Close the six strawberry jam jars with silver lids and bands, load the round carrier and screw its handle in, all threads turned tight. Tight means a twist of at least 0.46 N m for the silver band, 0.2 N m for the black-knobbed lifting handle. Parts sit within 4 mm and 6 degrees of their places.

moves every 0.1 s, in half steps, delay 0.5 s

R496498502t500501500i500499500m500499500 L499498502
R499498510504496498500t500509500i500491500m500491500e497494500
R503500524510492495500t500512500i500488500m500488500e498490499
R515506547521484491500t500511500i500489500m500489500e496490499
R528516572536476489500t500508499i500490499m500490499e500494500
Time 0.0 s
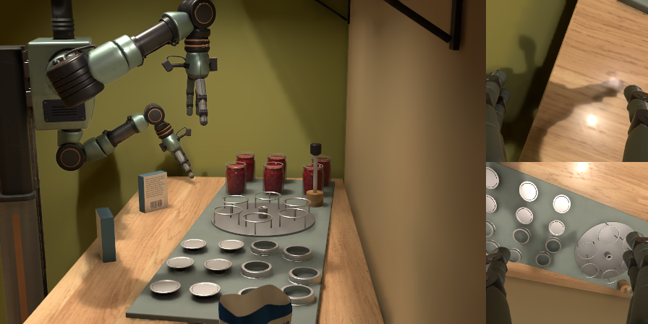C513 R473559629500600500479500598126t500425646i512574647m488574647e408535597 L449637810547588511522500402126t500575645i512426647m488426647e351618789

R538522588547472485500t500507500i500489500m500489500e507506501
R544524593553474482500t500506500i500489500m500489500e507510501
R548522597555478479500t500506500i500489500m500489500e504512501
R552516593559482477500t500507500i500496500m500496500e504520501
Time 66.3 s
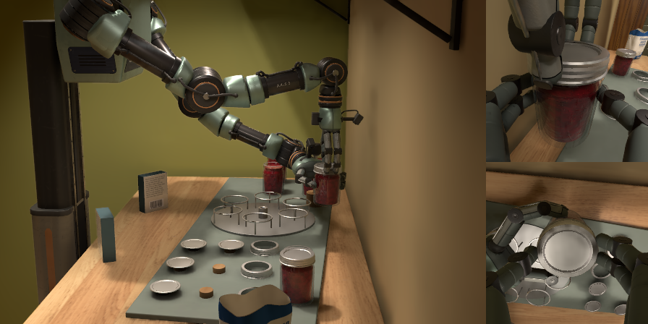C513 R553594650499600499490499400063t500460645i512539647m488540646e474545642 L552607650533512406406500467061t500539645i512461646m488460647e464564724

R494498500500534497500
R496500502500536500500
R497500500500536500500
R496498499500492500500 L497496500500500500500
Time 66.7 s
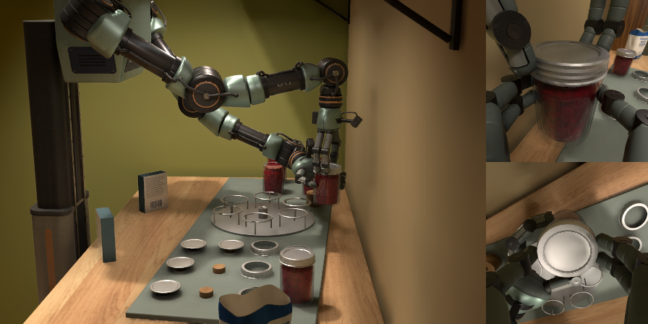C513 R553595650499600499447499415063t500460645i512539647m488540646e475545642 L552608650533512406406500467061t500539645i512461646m488460647e464564724

L497496500500498500500
hold
hold
hold
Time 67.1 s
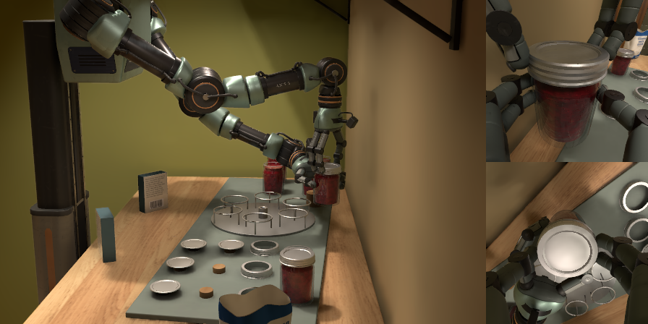C513 R553594650499600499428498431063t500460645i512539647m488541646e475545642 L552607650531512406405500469061t500538645i512460647m488460647e465563724

R497496500t500533491i500475494m500472494 Lt500474494i500521496m500522495
Rt500536489i500473493m500470493 L497494500t500492499i500506499m500507499
R497494500t500537489i500472493m500469493 L497492500t500501500i500499500m500499500
R497494497 L496494502t500502500i500498500m500498500
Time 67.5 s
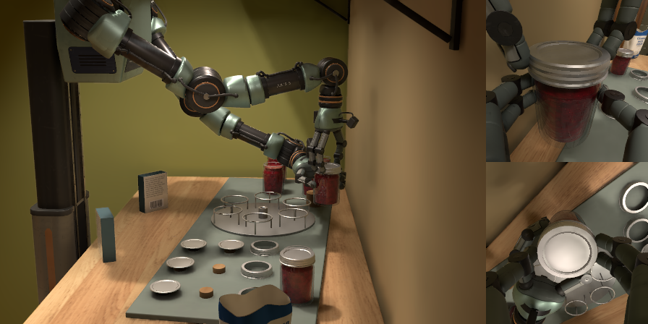C513 R553594650499600499432498427063t500459645i512539647m488540646e474545642 L552607650532512406405500468061t500539645i512461646m488460646e464564724

R499496486501494498500 L491498513t500503500i500497500m500497500
R501498469501484498500 L485500529t500504500i500496500m500496500
R494498439501472498500 L474500557500498500500t500507500i500493500m500494500
R484496418501460498500 L463500579500496497500t500506500i500495500m500496500
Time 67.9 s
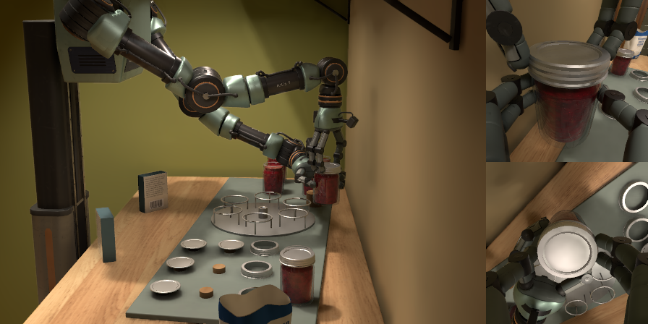C513 R553594650499600499432498427063t500460645i512538647m488540646e475545642 L552607650532512406405500468063t500540645i512460646m488459646e464564724

R474496401501454498500 L455498598498492496500
R467498400501452498500 L452494604495488496500t500501500
R461504398500450500500 L451496609497486495500
R463508399500448500500 L451494609498484496500
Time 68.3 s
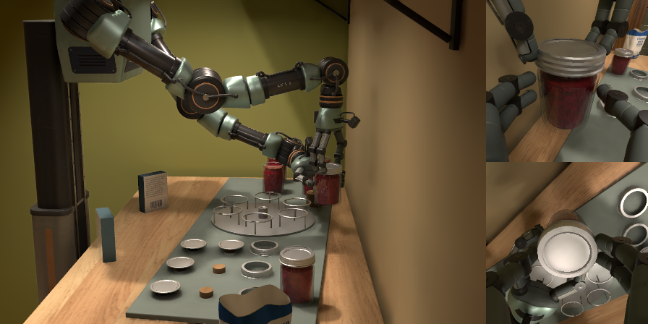C513 R554594645499600500438499421062t500460645i512538647m488540646e474547638 L551607655532512406405500468070t500544645i512457646m488456646e459568727

R464510398500446500500 L450494613497482497500
R464510401500446500500 L451492609497482497500
R463516402500446500500 L451494609498480499500
R464520401500446500500 L450494613498478499500
